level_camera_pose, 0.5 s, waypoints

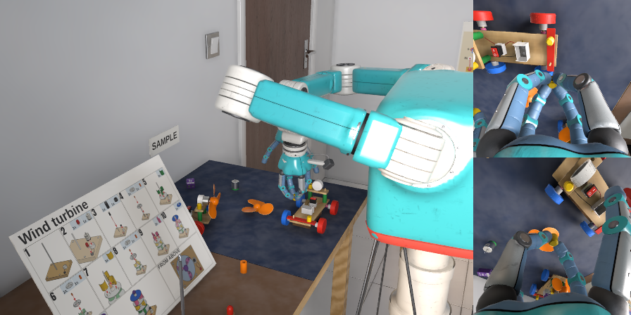R 147 550 1309, 0 100 -1, -47 -1 -88, 8, tips 0 -10 123, 80 0 120, 0 12 123, -80 0 120. L 148 571 1168, 5 99 12, 34 9 -93, 8, tips 0 11 123, 11 0 123, 0 -11 124, -11 0 123. Base. Camera 689, 0 37 93, 100 1 0
R537637577500600499453499412008t500500500i500500500m500500500r500500500 L537643542505599512534509407008t500500500i500500500m500500500r500500500 B500500500

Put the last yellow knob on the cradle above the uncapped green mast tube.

R560639572500600498454499411000t500505497m500492496 L536649546506599514530511405000t500492496i493503496m499509496r509503495
